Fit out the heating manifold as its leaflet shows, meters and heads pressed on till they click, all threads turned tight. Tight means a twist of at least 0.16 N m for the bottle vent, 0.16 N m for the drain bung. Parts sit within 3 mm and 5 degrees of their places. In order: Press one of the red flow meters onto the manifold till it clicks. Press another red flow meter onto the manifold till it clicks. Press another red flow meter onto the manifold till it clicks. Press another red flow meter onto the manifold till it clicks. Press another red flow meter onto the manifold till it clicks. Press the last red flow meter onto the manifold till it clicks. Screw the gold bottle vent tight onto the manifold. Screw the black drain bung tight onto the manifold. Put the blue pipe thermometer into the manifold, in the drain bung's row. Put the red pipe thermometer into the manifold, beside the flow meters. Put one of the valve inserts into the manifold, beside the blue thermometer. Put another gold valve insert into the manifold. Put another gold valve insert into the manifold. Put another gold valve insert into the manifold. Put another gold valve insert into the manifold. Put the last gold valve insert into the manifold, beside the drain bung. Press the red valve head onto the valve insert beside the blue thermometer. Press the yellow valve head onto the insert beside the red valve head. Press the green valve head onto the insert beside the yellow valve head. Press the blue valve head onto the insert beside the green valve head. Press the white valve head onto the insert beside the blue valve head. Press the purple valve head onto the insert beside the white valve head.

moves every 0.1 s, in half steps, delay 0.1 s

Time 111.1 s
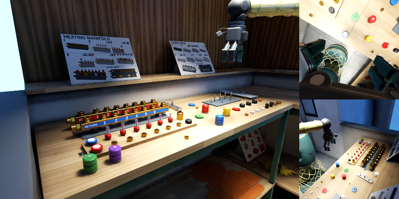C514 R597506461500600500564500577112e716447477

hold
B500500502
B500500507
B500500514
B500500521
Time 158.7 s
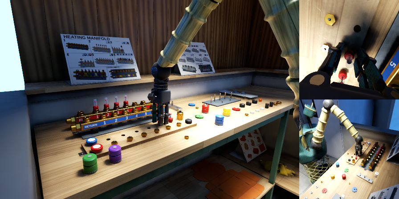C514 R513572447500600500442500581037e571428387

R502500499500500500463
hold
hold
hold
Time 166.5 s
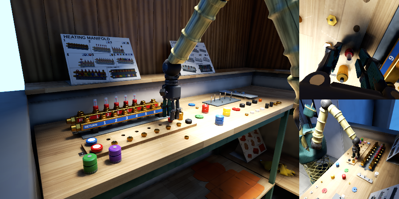C514 R526570456500600500442500581045e577426389

R501512497
R501508497
R500504500
hold
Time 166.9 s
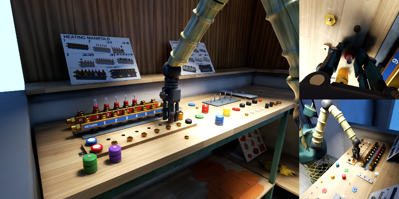C514 R526572456500600500442500581037e575426391

hold
R501498497500500500463
hold
R500500500
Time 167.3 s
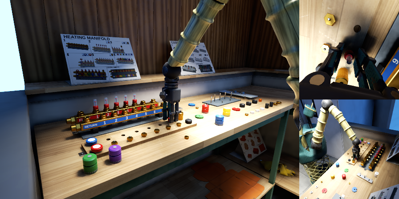C514 R526572456500600500442500581029e575427391

hold
R500496500
R500480500
R498460501
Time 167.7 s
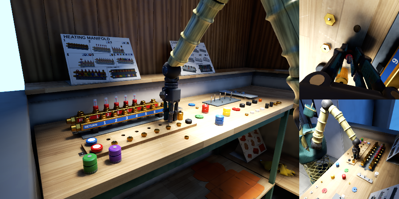C514 R526572456500600500442500581020e575426391

R492434509e520486470
R479418524e516488472
R460424542500500500500e500498496
R444440563e483510522
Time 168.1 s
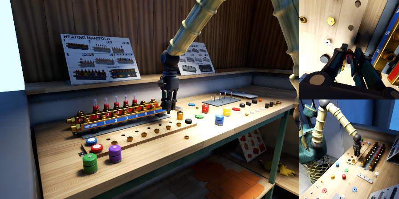C514 R523557460500600500442500581020e579424386

R433460576e467522542
R429476581e457530553
R429486581e452536560
R429494581e450540561
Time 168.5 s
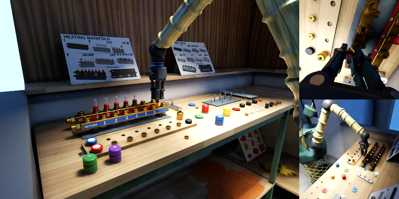C514 R509548476501600500442501581020e573428393

R430504578
R434512573
R448516558
R465516539
